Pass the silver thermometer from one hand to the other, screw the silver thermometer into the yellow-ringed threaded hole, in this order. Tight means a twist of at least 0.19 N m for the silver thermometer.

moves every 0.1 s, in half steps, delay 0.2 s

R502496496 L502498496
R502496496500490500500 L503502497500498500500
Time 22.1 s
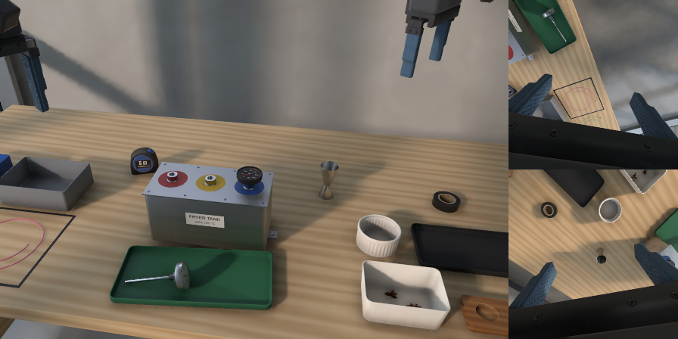C533 R576566437500600500433500426110e681535369 L419562368500600500433500426110e413525242

R500496497500472500500 L508512501500496500460
R500496497500450500500 L516530507500490497460
R500498497500430500500 L527550514499484496460
R502498496500418500500 L537570519498480494500e505536540
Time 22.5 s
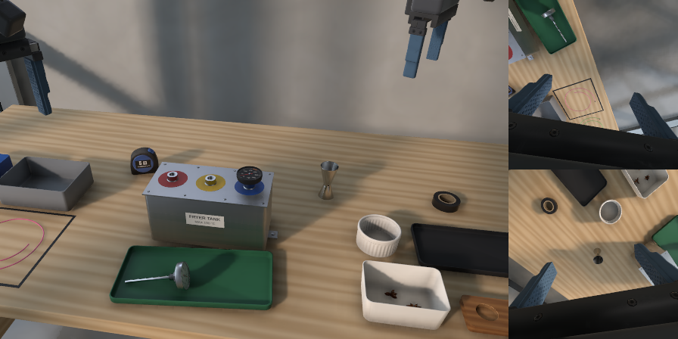C533 R576566437500600500443500418110e681535370 L420564369500600500435500424110e413526242

R502496496500412500500 L546586524496476493500e508542546
R502496496500414500500 L550590525498472491500e507546549
R500496494500414500500 L552594524498472491460e506552547
R499496496500414500500 L549590524498472491470e509550548
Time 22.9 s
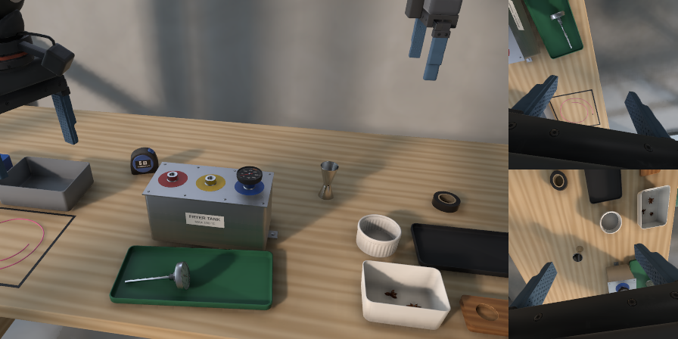C533 R576566437500600500499500400110e681540372 L428579374505600498447501415084e413531247

R500496494500412500500 L550594525498472491500e510558552
R502496496501412502500 L550594528498472491500e513558552
R502496496501414502500 L550594528498472491500e514558551
R500496497500414500500 L552592527498472491500e517556551
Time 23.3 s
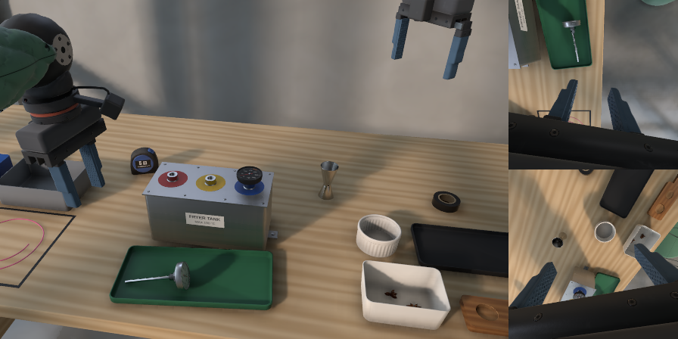C533 R576566437500600499557499418110e680544374 L438599380511599498465502406044e413540254

R499496496502414499500 L549592524498472491500e516560549
R500496494500412500500 L546594524499474493500e516562547
R502496496500414500500 L539592522498478494500e519562547
R502498496500414500500 L530584514499484496500e515558540
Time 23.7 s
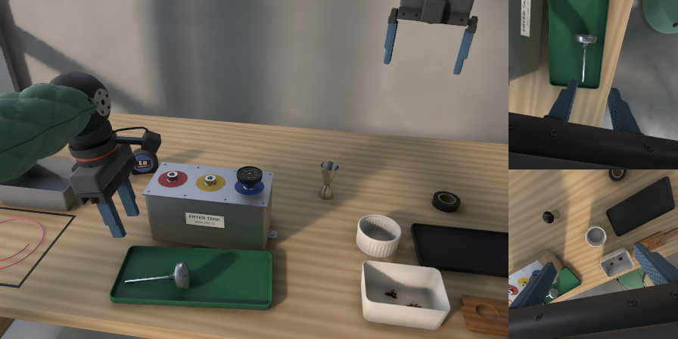C533 R575566437500600500594500466110e680547375 L449619386518598498485501401044e415549261

R499496496500414500500 L519570507500490497500e511552528
R500496494500424500500 L508552501e508544522
R500494494500440500500 L503532497e508532519
R502496496500464500500 L500514497
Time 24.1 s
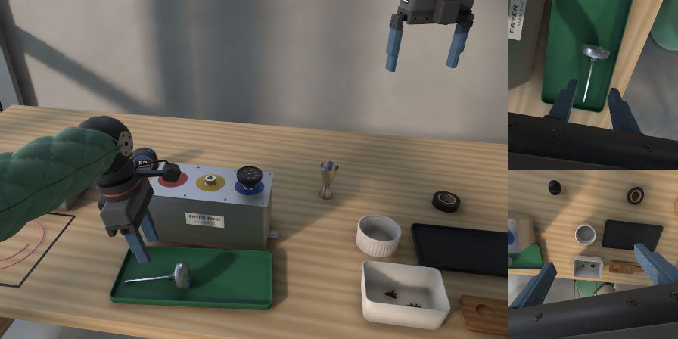C533 R576566437500600500598500519110e680549376 L454635389520598499495500400044e417559266

R500496497500484500500
R500498497
hold
hold
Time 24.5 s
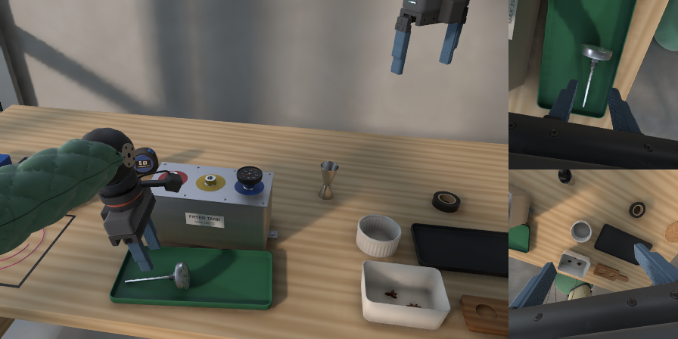C533 R576566437500600500588500547110e680550376 L454640389521598499495500400044e416561267

L500498497
hold
R502492493 L500496494
R501492492
hold
L500496497
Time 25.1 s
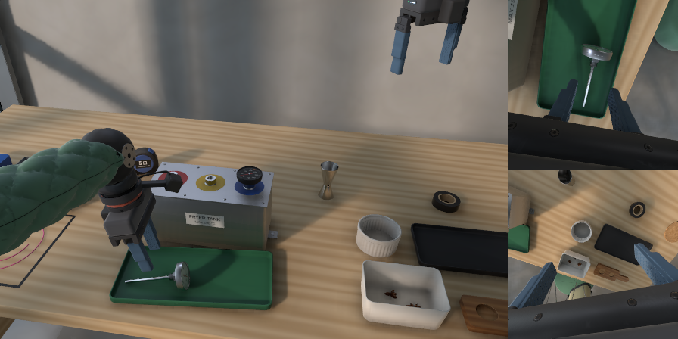C533 R576566437500600500588500547110e680550376 L454640389521598499495500400044e416561267

hold
hold
L500502497
L503512497
L507528499
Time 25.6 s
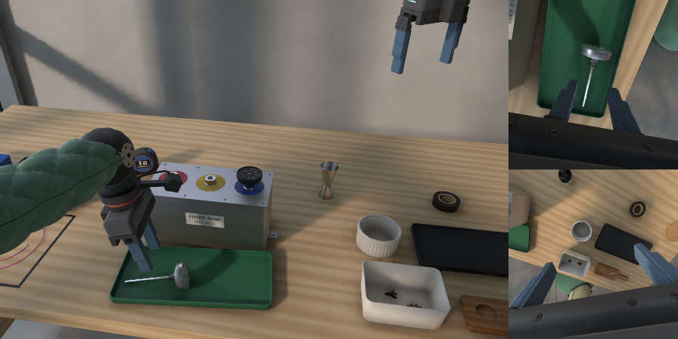C533 R576566436500600500588500547110e680550376 L454640389521598499495500400044e416561267

L511544501500500500480
L511550501e515536524
L513552500
R502496496 L511540501
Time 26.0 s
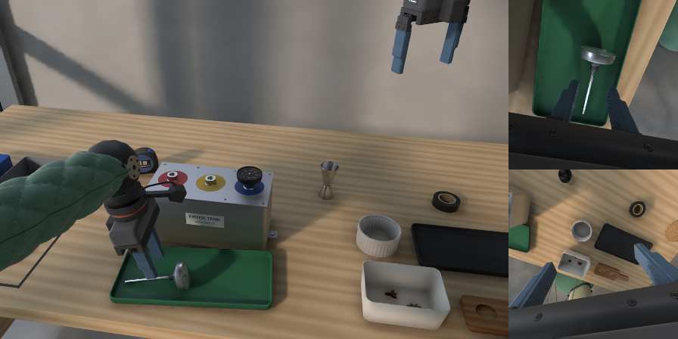C533 R576566436500600500588500547110e680550376 L456647389521598499495500400029e417565268

L507528499
L503514497
hold
hold
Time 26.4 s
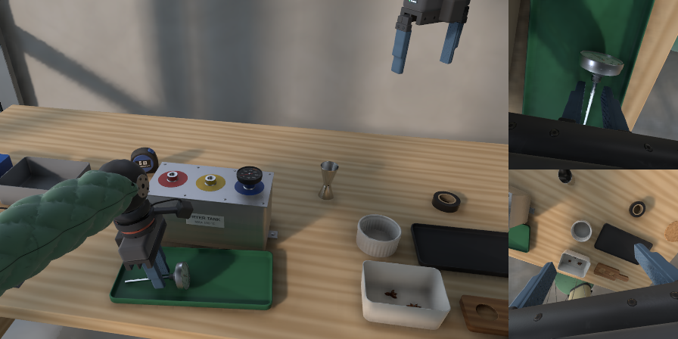C533 R576566436500600500588500547110e680550376 L457655390521598499495500400024e418569270

L500496497500500500476
hold
hold
hold
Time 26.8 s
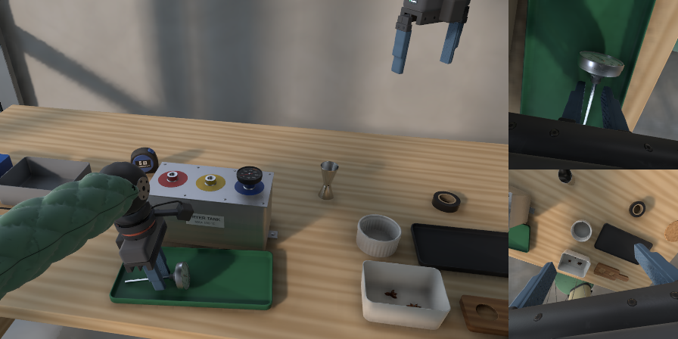C533 R576566436500600500588500547110e680550376 L458656390521598499495500400013e417570270

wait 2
R489496493 L499486498
R475498490500500503500 L499472498
R450498482 L500448500502500496500e508486506
R430498476498500504466 L503430500501498492500
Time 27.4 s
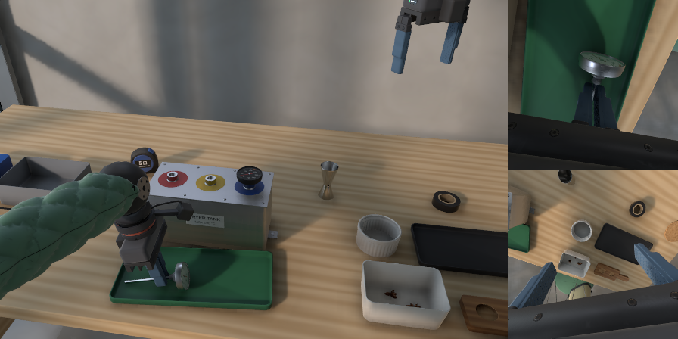C533 R575566436500600500588500547110e680549376 L458655390521598499495500400005e418570270

R407498471498500507500 L505420506503492482500
R393500467497500508500 L509424511506488474500
R388502467497500508500 L510436515508484467500
R388502467497500508500 L510444515509484464500
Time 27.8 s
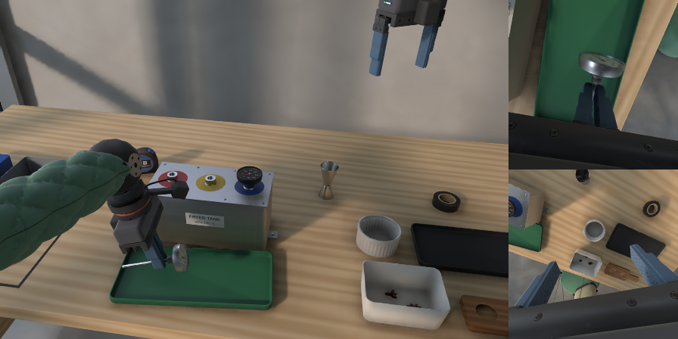C533 R561566433497600498588503547089e673539377 L458643391526596500497501400005e417565268

R388502467497500508500 L513448515509484464500e492538497
R388502467497500508500 L512446514508486467500
R386500466498500510500 L510444515508486467500
R388500467498500510500 L510446515509484464500
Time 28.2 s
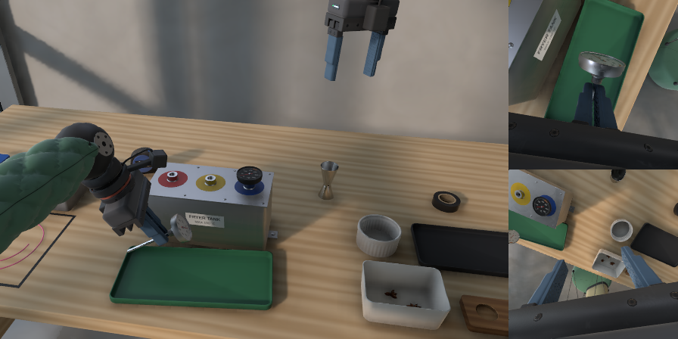C533 R538568427493600496588508547076e659525379 L460631394548587509509506401005e412571264

R388500467495500510500 L510446515509484464500
R388502467495500510500 L507446515509484464500
R386502466497500508500 L509444516509486464500e497548503
R388500467497500508500 L509446516508486467500e501542502
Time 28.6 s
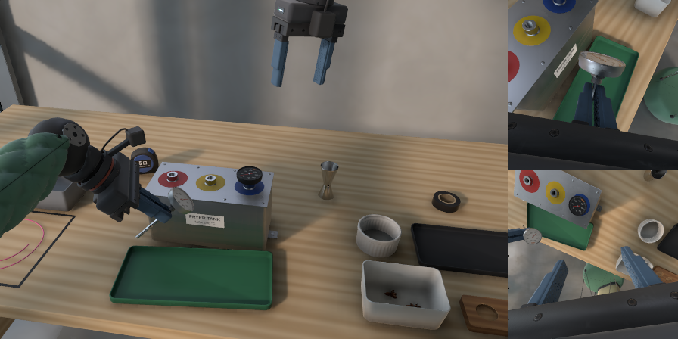C533 R515569420488599493588514546076e642516381 L462621398566573520522507403005e409577260

R388498467498500510500 L509444516508484467500
R391502467498500510500 L507446515507484465500e504568502
R391502467497500508500 L505444515510486465500e508580506
R397510469497500508500e399512520 L503448513508486467500e512586508
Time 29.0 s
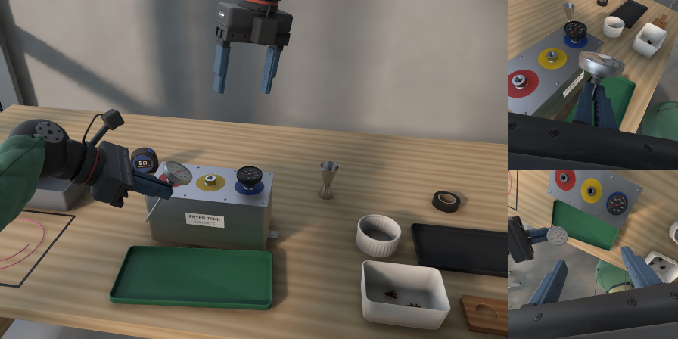C533 R492570414483598490587520546076e624510383 L463610402578554531534506406005e407584258

R418522475e422538529 L503458510508488472500e516580510
R442532481500500506500 L505464509505490478500e516562510
R468528488 L505474506504492486500
R484518490 L504480502502496490500
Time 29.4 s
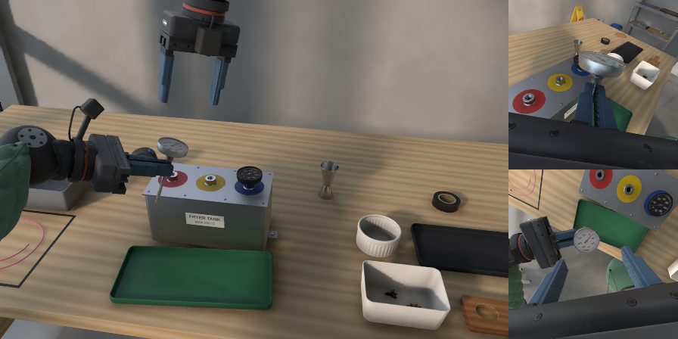C533 R471573408478597489586524546076e608511385 L464600405585533541543502410005e408599257

hold
R498500494
hold
hold
